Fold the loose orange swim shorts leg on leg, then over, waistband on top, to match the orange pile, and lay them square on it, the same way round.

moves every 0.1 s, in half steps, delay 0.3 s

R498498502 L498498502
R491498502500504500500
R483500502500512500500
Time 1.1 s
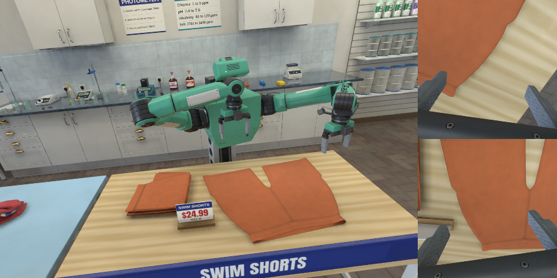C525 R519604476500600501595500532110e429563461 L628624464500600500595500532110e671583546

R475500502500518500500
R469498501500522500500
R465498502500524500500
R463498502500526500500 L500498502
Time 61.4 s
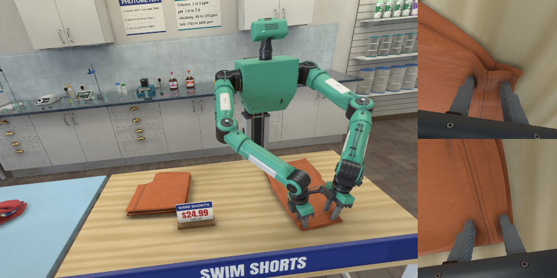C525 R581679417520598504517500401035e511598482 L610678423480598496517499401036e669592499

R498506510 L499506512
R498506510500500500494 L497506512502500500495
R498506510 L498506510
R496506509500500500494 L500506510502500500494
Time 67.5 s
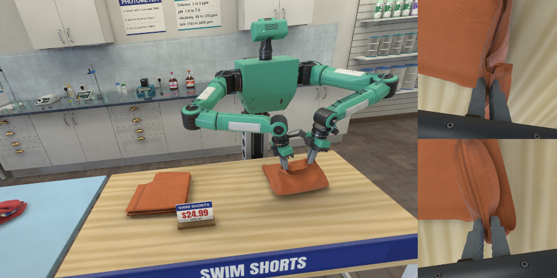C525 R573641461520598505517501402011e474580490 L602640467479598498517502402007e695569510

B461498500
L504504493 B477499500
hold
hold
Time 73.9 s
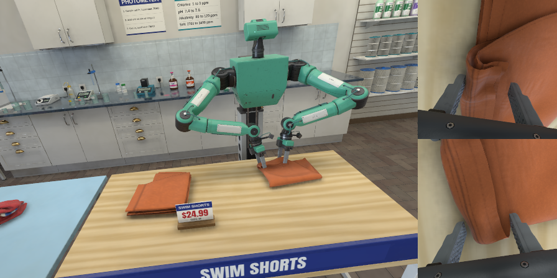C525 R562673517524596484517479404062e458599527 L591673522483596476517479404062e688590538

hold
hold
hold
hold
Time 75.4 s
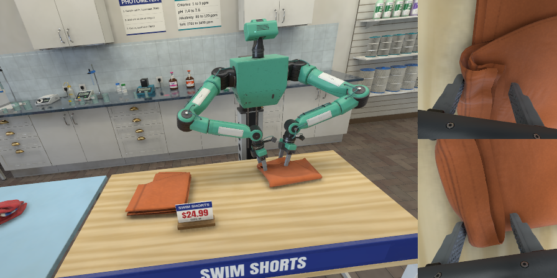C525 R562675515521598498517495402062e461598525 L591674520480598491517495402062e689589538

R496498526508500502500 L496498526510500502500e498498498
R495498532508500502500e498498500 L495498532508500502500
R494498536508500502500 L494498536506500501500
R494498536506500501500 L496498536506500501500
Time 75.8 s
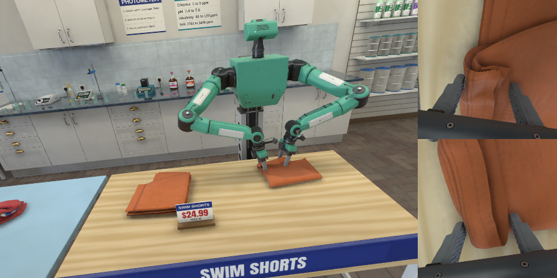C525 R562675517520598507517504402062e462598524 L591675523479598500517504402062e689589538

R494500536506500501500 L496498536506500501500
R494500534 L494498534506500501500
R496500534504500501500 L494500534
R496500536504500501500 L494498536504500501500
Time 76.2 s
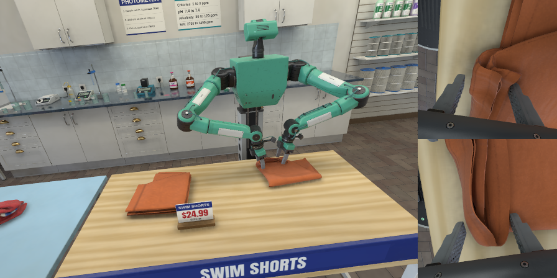C525 R561675524519598512517508402062e461598525 L590675529478597505517508402062e689590538

R496498536504500501500 L494498536504500501500
R494498536504500501500 L494498536504500501500
R493498537504500501500 L493500537504500501500
R493500537504500501500 L493500537504500499500
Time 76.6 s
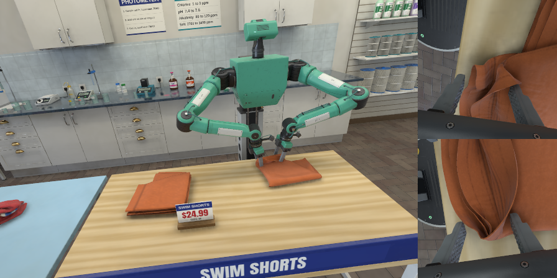C525 R560675531518597515517511402062e460599526 L589675536477597508517512402062e689591539

R494500536504500501500 L493498537504500499500
R494500536504500501500 L494498536504500501500e496504499
R496498536 L496500534e498502500
R496498534502500500500 L497500532502500500500
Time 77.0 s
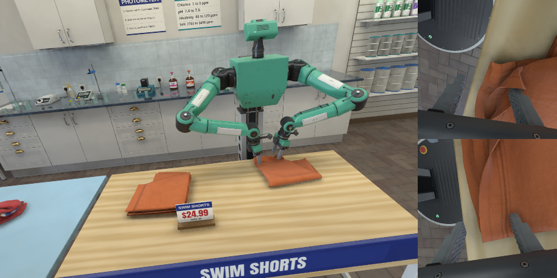C525 R558675539518597517517514403062e459601528 L587675544477597510517515403062e689594539

R495500532 L495498532
R495500530502500500500 L495498530502500500500
R496500526e498500502 L496498528
R497496524e498498500 L497498524
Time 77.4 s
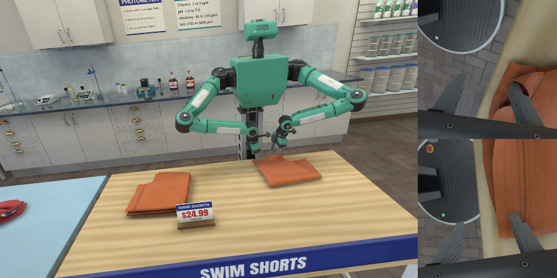C525 R557675546517597519517516403062e458602529 L586675551477597512517516403062e688595539

R497484522e496494499 L497486522
R497472520 L497472522
R498456518 L496454519
R498446518 L496446518
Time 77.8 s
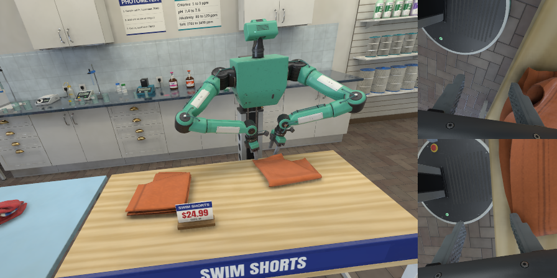C525 R556675551517597520517517403062e457602530 L585674556477596513517517403062e687597540

R499450514 L497450514
R500462510 L500462510
R501480506 L501480506
R501492504
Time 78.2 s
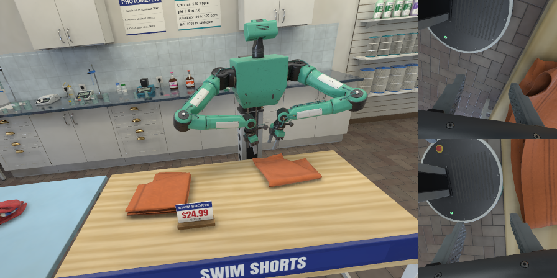C525 R556665554517597519517517403062e456600529 L585665559477596513517517403062e687594539

R502498502
hold
L500498502
hold
R502498492 L504498493
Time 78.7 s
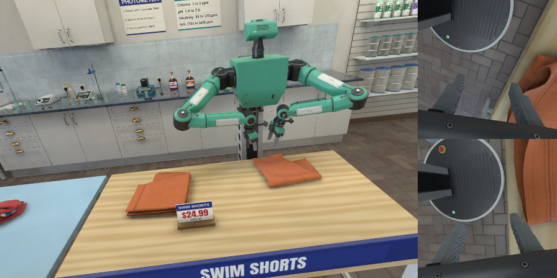C525 R556662555517597520517517403062e456598529 L585661560477596513517517403062e687592538

R506496475 L512496476500500498500
R509494459500500502500 L520494459501502496500
R512494449499500504500 L526494449499502496500
R513494442499500506500e522480476 L530496441499500496500e518468504
R515492434499500506500 L531496437499500494500
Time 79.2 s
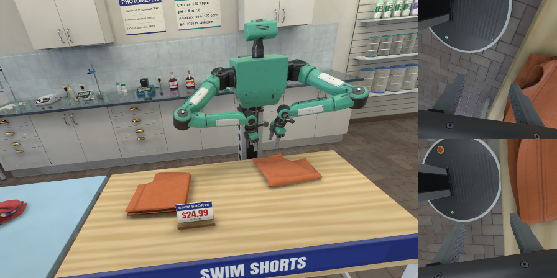C525 R556662551517597520517517403062e456597528 L586661557478597513517517403062e688590538

R516492430497498505497 L532496431499500494497
R515494425496498507500 L533496428499502494500
R516496422496500507500 L536498424499502494500
R516498420496500507500 L536500422500500492500
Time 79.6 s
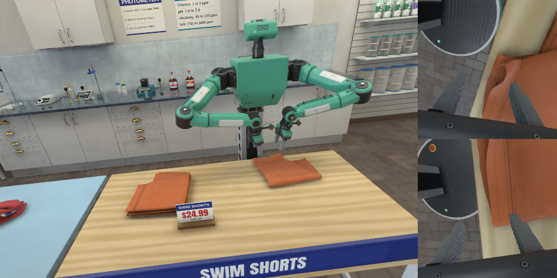C525 R559661538513597519517517403062e460594524 L592660544482597513517517403062e692584539

R518500420497500505500 L536502422500500492500
R517500418497498505500 L537500420500502492500e499484496
R517500418496498507500 L537502420499502494500e494482492
R516502422496500507500 L536504422497500493500
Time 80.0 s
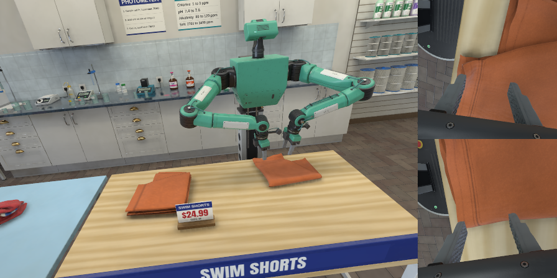C525 R563660521508598517517516403059e466591519 L599660527486598514517516403059e694580539

R515504425497500505497 L535506426497500493497
R515504427497500505500 L533506429499500494500
R513504433497498505500 L529506435499502494500
R512506439497498505500 L528506441499502494500
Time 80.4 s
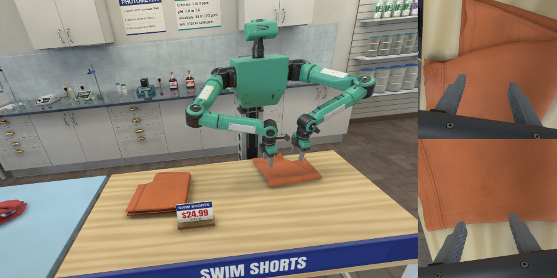C525 R566661504503599516517515403059e474589515 L607661510491599514517515403058e693577538

R511506445497500503500 L526506449499500494500
R511504453497500503500 L520506455499500496500e480500487
R507502469 L513504468
R503500486500500502500 L507500485498500498500
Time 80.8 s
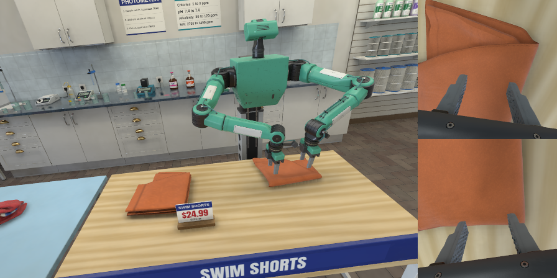C525 R569663489499599514517514403056e483589512 L614662496496599514517515403056e691577536

hold
hold
hold
R498498502
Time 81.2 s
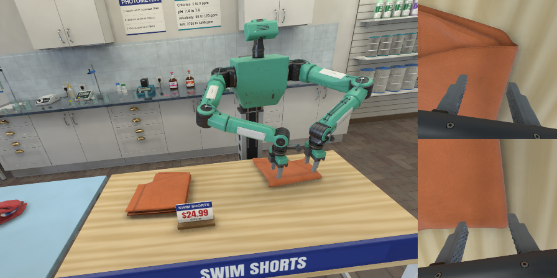C525 R571664483498599514517514402056e488589510 L616663490498599514517514402056e688577535

hold
R498498502 L498500502
hold
hold
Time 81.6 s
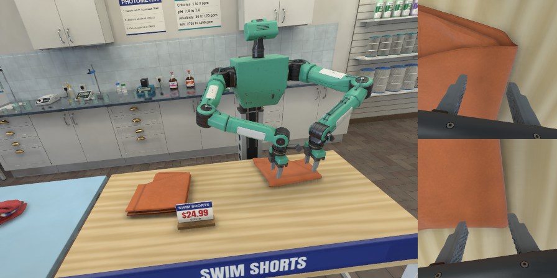C525 R571664483498599514517514402056e488589510 L616663490498599514517514402056e688577535

hold
R500506502 L500506500
R500516502498500500500 L500514498498500500500
R500522500 L500520498
R500526500498500500500 L500524498498500500500
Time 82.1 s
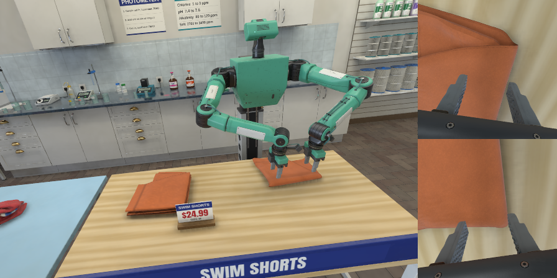C525 R571664483498599514517514402056e488589510 L616664490498599514517514402056e688577535

R498528500496500499500 L501528496
R498530500 L501528496496500499500
R498528500 L501526496
R500526500498500500500 L500524498
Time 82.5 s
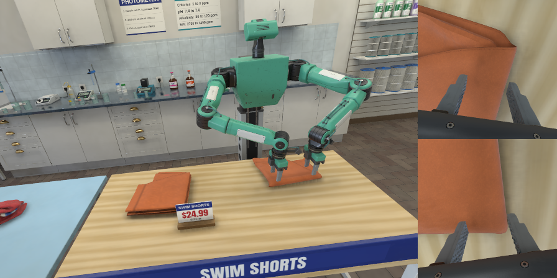C525 R571669483498599513517513402056e488591511 L616669489498599513517513402056e687579535

R500522502 L503522497498500500500
R500518502498500500500 L503518497
R500510500 L500510500
hold
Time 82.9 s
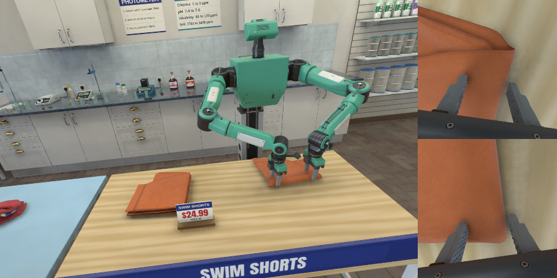C525 R571675483498599511517511402056e489594512 L617675488498599511517512402056e686583535

hold
hold
hold
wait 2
R502498502
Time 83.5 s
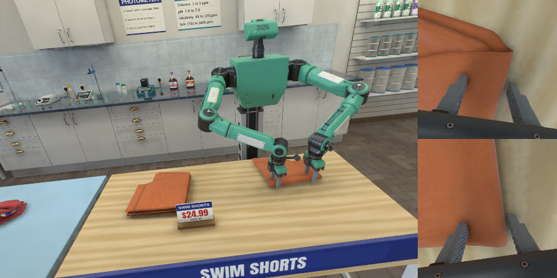C525 R571677482498599511517511402056e489595512 L617677488499599511517511402056e685584535

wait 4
R499502504 L500502502
R499506504 L499504504
R499506504 L499506504
R500506502 L500506502
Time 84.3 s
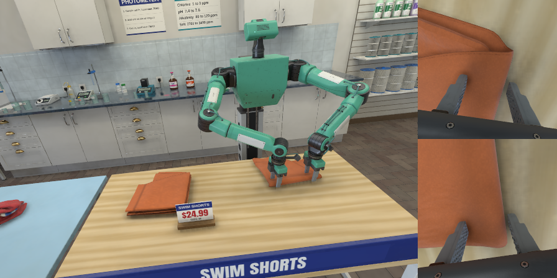C525 R571677482498599510517511402056e490595512 L617677488499599511517511402056e685584535

R500506502 L500506502
R499506504 L500506502
L499506504
hold
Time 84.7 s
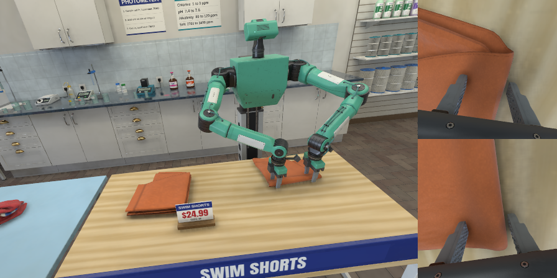C525 R571679483498599511517511402056e490596512 L617678488499599511517511402056e685585535

R500504502
L500504502
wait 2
R499504504
hold
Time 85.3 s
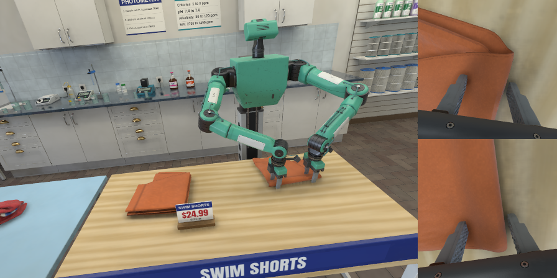C525 R571679483498599511517511402056e490596512 L617679488498599511517511402056e685586535

hold
R500506502
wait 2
R499504504498500500495 L499506504498500500495
R499504506 L499504506
R496504507498500500495 L501504506498500500495
R498506508 L500504508
R498506508498500502495 L501504506498500500495
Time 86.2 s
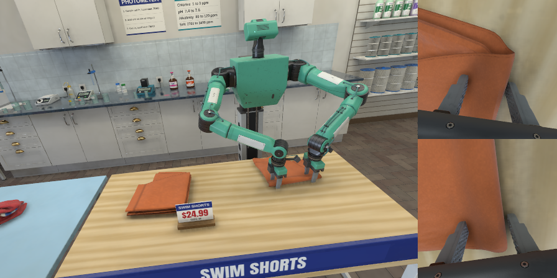C525 R571679483498599511517511402051e490596512 L617679488498599511517511402051e684586535

R498504510 L498504508
R496504507500500500495 L500504508500500500494
R496506507 L500504508
R498506508500500500494 L500504508498500500494
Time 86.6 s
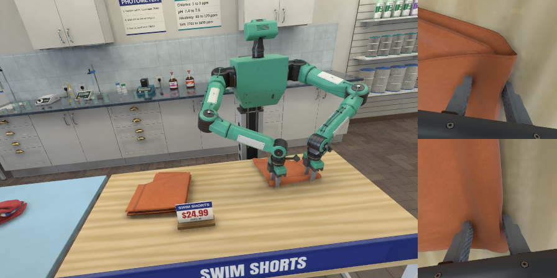C525 R571679484498599510517510402042e490596512 L616679489499599511517511402042e685586535

R498504510 L500504510
R496504509498500500494 L500506510500500500494
R496506509 L500504510
R496506509500500500494 L500504510500500500493
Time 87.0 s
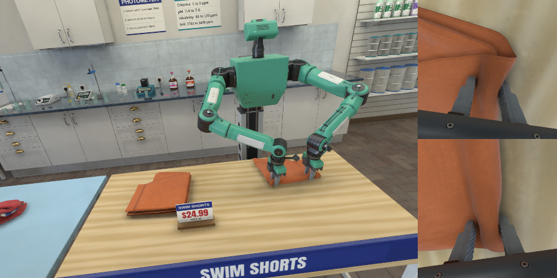C525 R571679485498599511517511402032e489596512 L616678490498599510517511402033e686586535

R496504509 L500504510
R496506507500500502490 L502506511500500500490
R496506509500500502490 L502504511500498500490
R496504509500500500492 L502506511500498498492
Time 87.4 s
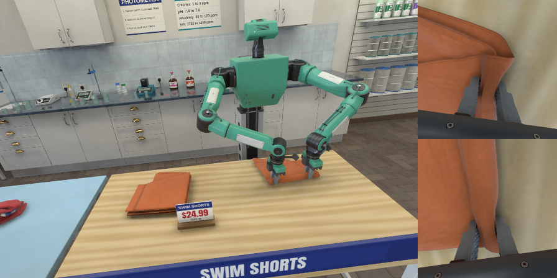C525 R570679486499599510517510402023e488596513 L616678491498599510517510402023e686586535

R496504507500500500492 L502506509500500498492
R497506503500500502493 L501504506502500498492
R497506503500500502493 L503506505502500500494
R495506503500500500493 L503506505500500500494
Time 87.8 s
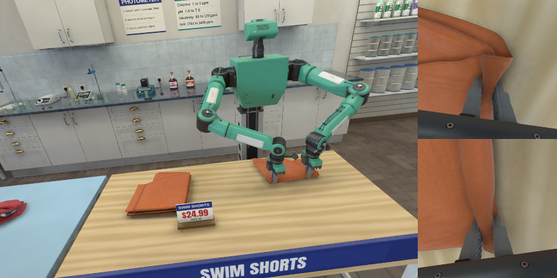C525 R570678487499599510517510402015e487596513 L616678492498600510517510402015e687586536

L503506505500500498494
hold
hold
hold
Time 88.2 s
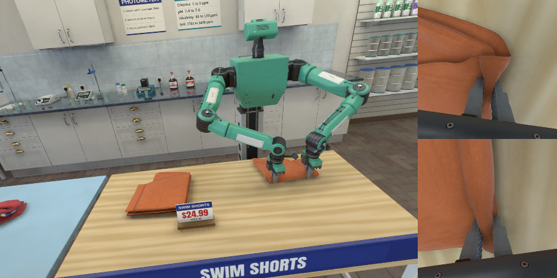C525 R570679488499600510517510402014e487596513 L616678492498600510517510402012e687586536

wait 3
R497502505 L502500509
R496494509 L502494511
R495484513500500502500 L501484515500500500500
R496472516498500502500 L500474518498500500500
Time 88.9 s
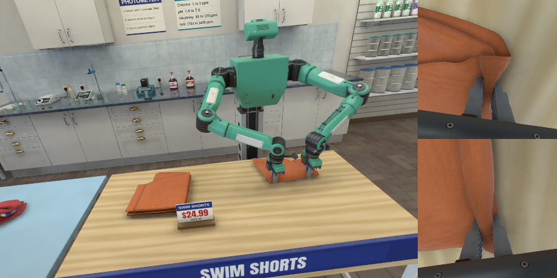C525 R570679488499600510517510402014e487596513 L616678492498599510517510402012e687586536

R497462520 L499462520
R497454524498500500500 L499454524498500500500
R497448524496500499500 L497446524498500500500
R496444526 L494444525496500499500
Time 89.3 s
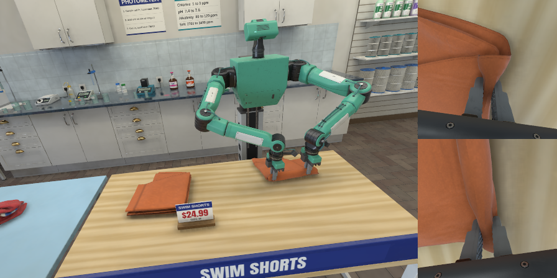C525 R570674490498600509518509402014e486595513 L616674495498600509517509402012e689584537

R496442526498502500500 L496442526e514464503
R496440526498502500500 L494442527498500500500
R496440526498500500500 L494442525498500500500
R494442525498500500500 L492442525
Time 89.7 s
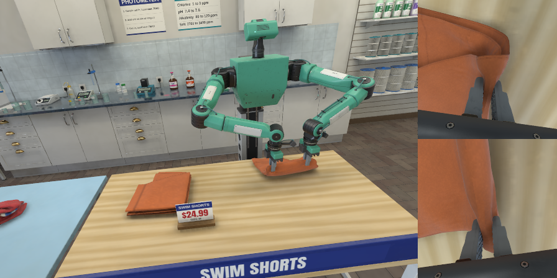C525 R569664495499600507518507402014e482590513 L615663500499600507517507402012e693579538

R494442525498500500500 L493440523498500500500
R493436521 L490438524
R491430521498498500500 L490430524498498500500
R491424521498496500500 L490424526e504460501
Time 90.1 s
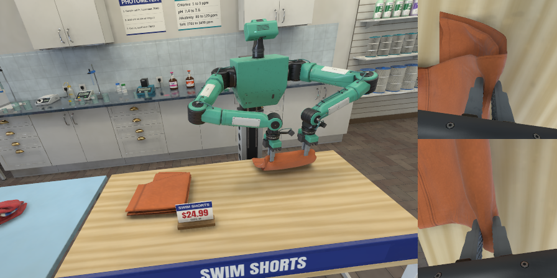C525 R568652500499600505517505402014e478584512 L614651505499600505517505402012e696571539

R491420523498496500500e494478501 L488420526498496500500e502454500
R491418523498496500500e488456499 L487420528498496500500
R489422520500496500500 L486422527498494500500
R490422518500494500500 L486424527
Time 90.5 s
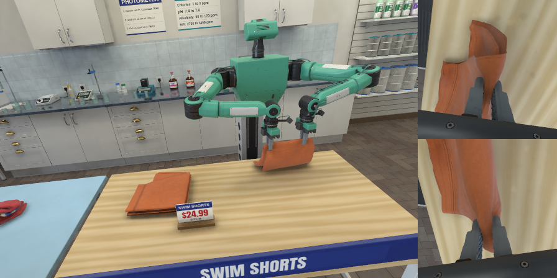C525 R566637504499600503519503402014e475577512 L612636510499600503519503402012e698564540

R490432518500494500500 L486432526500494500500
R488440516498494500500 L486442524500494498500
R489454512498494500500 L484454523500494500500
R489466512500492500500 L484466523500492500500
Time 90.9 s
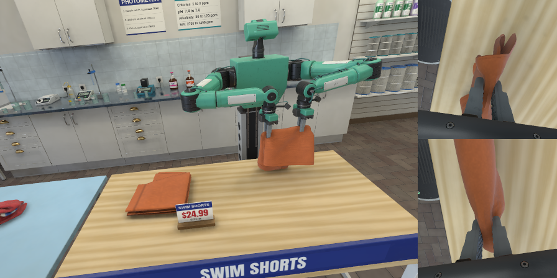C525 R564621508499600502523502403014e472569513 L609620516499600502522502402012e698556541

R488476508500492498500 L483478519500490500500e487484493
R483484502500490498500 L479486518500490500500e484486490
R476490497502486500500 L471490518500488500500e478486487
R471490493502484500500 L463490518500484500500e470490481
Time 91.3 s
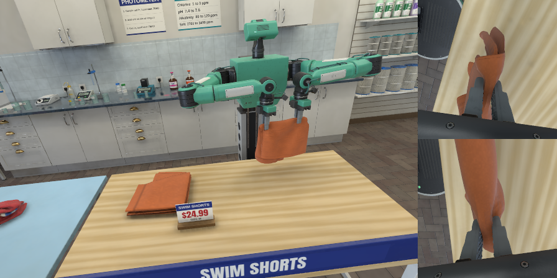C525 R562612510499600501528501404014e470564513 L606611520499600501528501404012e697550541

R465488490500482500500 L455488518500480500500
R460490487500480500500 L448490519500478500500
R456490484500476500500 L445492518500478500495
R455490480500474500500 L439492515500476500495
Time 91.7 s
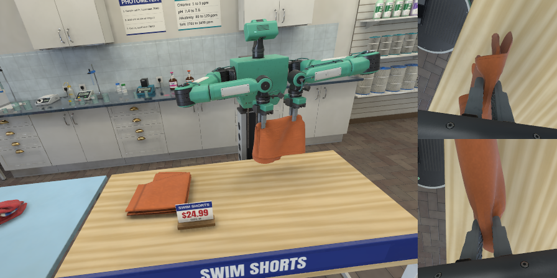C525 R556610509500600502538502407013e465563516 L599609523500600501537501407011e692547538

R454490477500474500500 L435490514500474500495
R452492477500472500500 L431490515500472500500
R452492477500472500500 L427492512500472500500e428484473
R452492477500472502500 L426494512500472500500
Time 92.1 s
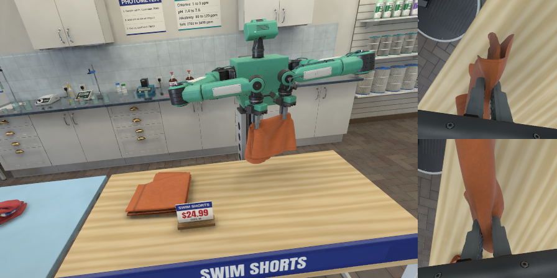C525 R547608505499600502553502416013e458562520 L587608526500600501553501415009e681545532

R454492477500472502500 L426494512500472500500
R456492476500472500500 L428494510500472502500
R458492476500474500500 L428492508500472502500
R460492478500474500500 L431494507500474500500
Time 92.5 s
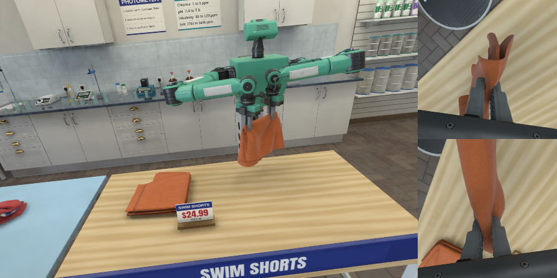C525 R537607499499600502570502428012e450563525 L571607528500600501569501428009e666542526

R463492481500474500500 L435494506500476500500e432490493
R465494484502476500500 L439496505500478500500e437490496
R471494485502480502500 L444496504500480500500
R474494488500482502500 L450496503500482502500
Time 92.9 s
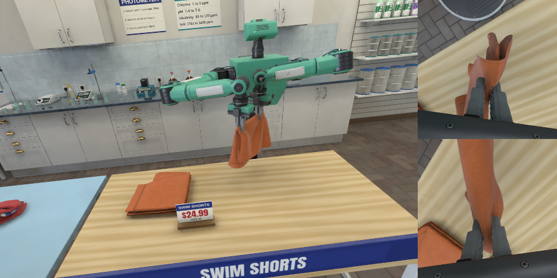C525 R528606494499600501582502443012e445563530 L556606530499600501582501443009e650540523

R480494489500484500500 L458496503500484502500
R485496493500488500500 L467496503500486500500
R491496496500492500500 L477496503500492500500
R494496499500494500500 L487496501500494502500
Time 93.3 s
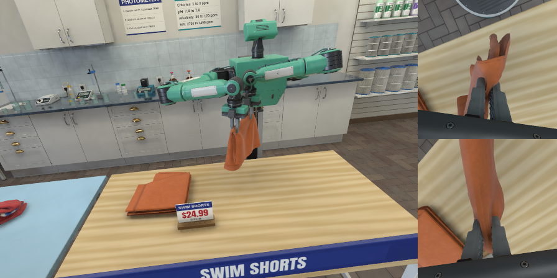C525 R521605490498600502590502456012e442563533 L544605530499600501590501456008e638539522

R498496500 L497498503
hold
hold
L502498502
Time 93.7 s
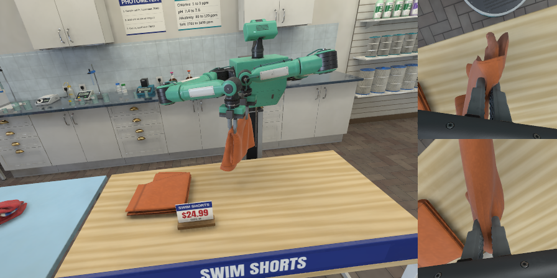C525 R519605489499600502592502462011e440563534 L539605530499600501592502461008e632539522

hold
hold
hold
hold
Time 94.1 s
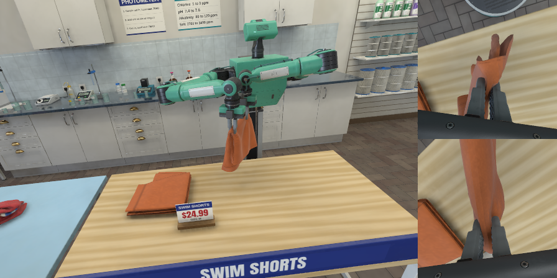C525 R519605489498600502592502462011e440563534 L539605530498600501592502461008e632539522

hold
hold
hold
hold
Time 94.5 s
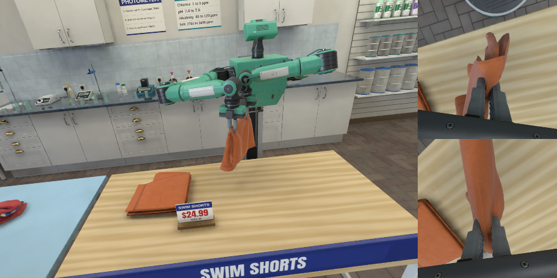C525 R519605489498600502592502462011e440563534 L539605530498600501592502461008e632539522

hold
hold
hold
hold
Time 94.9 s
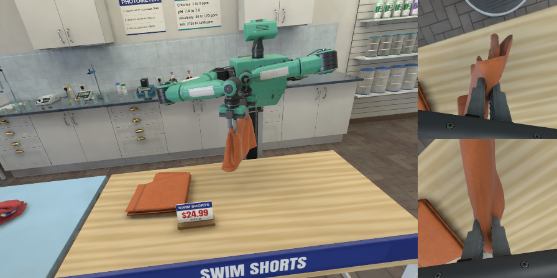C525 R519605489498600502592502462011e440563534 L539605530498600501592502461008e632539522

hold
hold
hold
hold
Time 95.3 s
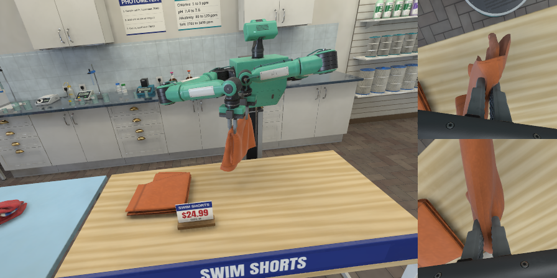C525 R519605489498600502592502462011e440563534 L539605530498600501592502461008e632539522

hold
hold
hold
hold
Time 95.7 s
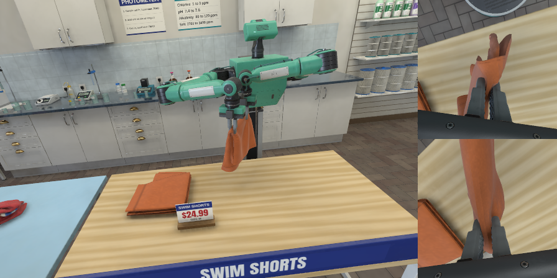C525 R519605489498600502592502462011e440563534 L539605530498600501592502461008e632539522

hold
hold
hold
hold
hold
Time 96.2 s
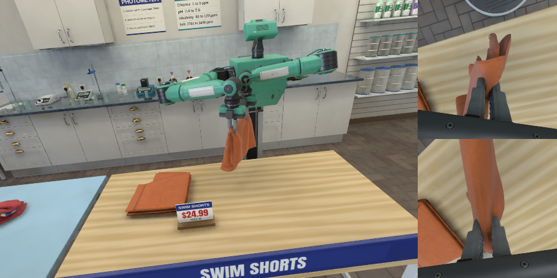C525 R519605489498600502592502462011e440563534 L539605530498600501592502461008e632539522

hold
hold
hold
hold
hold
